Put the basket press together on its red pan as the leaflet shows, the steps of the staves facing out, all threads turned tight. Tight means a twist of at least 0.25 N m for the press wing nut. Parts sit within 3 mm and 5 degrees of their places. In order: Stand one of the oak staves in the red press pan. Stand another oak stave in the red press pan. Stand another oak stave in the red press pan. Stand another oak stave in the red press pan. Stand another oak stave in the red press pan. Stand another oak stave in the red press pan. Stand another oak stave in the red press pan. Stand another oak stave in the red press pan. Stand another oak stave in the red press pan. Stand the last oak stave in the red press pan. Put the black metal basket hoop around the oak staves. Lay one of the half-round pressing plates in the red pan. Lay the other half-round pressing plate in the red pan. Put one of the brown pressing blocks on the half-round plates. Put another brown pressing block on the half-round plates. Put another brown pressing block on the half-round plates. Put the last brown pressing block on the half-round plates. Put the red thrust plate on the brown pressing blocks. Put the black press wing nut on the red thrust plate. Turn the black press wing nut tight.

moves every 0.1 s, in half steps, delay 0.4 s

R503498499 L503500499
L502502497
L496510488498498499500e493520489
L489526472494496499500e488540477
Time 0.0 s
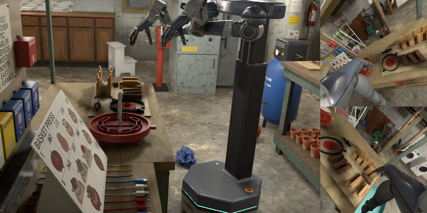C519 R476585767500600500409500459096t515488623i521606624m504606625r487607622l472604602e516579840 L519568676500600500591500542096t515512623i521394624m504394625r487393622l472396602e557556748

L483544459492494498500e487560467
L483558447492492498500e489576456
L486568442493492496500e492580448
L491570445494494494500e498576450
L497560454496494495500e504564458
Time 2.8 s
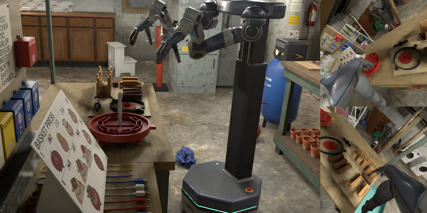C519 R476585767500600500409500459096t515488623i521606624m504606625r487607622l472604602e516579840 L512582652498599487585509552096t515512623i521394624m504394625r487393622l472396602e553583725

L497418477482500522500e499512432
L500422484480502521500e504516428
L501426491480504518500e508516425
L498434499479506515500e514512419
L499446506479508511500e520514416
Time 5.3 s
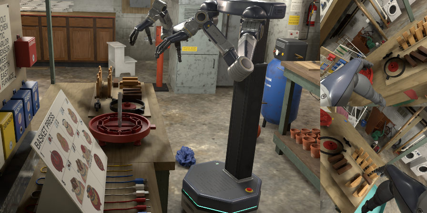C519 R477585767500600500409500459096t515488623i521606624m504606625r487607622l472604602e516579840 L515587669487599491596515523096t515512623i521394624m504394625r487393622l472396602e598589644

L503500502
L502498501500500500500
hold
hold
hold
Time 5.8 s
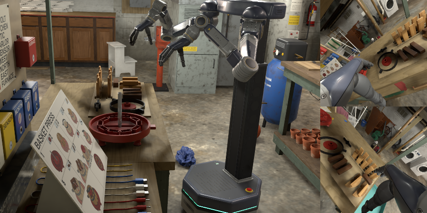C519 R477585767500600500409500459096t515488623i521606624m504606625r487607622l472604602e516579840 L518592671493600496597508525096t515512623i521394624m504394625r487393622l472396602e601589643

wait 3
L502498501
L507496497
L519488488502498501500e515490490
L534478474503494502500e535482481
L552472464503492502500e551476477
L567468459504492500500e567472475
L580466457504492498500e578466475
L588468462502490497500e587464480
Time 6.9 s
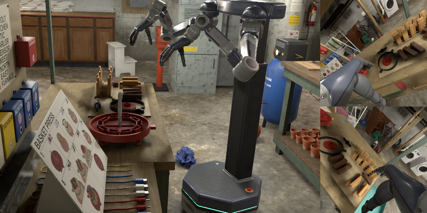C519 R476585767500600500409500459096t515488623i521606624m504606625r487607622l472604602e516579840 L521591669492600497596508526096t515512623i521394624m504394625r487393622l472396602e605587641

L595472471502490497500e593462489
L594478480501490494500e592462495
L587484487502492492500e582464503
L576490495501492491500e573468507
L561496500501494491500e558472509
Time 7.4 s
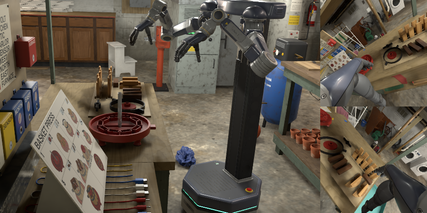C519 R477585767500600500409500459096t515488623i521606624m504606625r487607622l472604602e516579840 L541582658492600499594507534096t515512623i521394624m504394625r487393622l472396602e628578636

R502500501 L541498502501496494500e540480508
L522498502
L509498501
hold
hold
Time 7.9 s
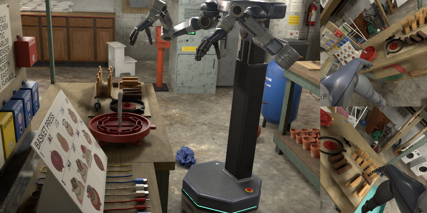C519 R477585767500600500409500459096t515488623i521606624m504606625r487607622l472604602e516578840 L561580656499600500591501541096t515512623i521394624m504394625r487393622l472396602e646571639

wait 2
Rr500497501
Ri501500500m501500500r500476499l501488505
Ri502500500m502500500r501442481l504457504
Rr502440455l507437481
Rr503462450l506450456
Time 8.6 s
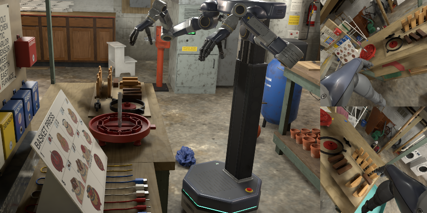C519 R477585767500600500409500459096t515488623i521606624m504606625r487606622l472604602e516579840 L563579656500600500591500541096t515512623i521394624m504394625r487393622l472396602e647571639

Ri501500500l503477457
Rr501499489l500498476
Rr500500498l500501492
R502498501r500500496l500501496 L502498501
R502488501e498488499 L502488501e497484498
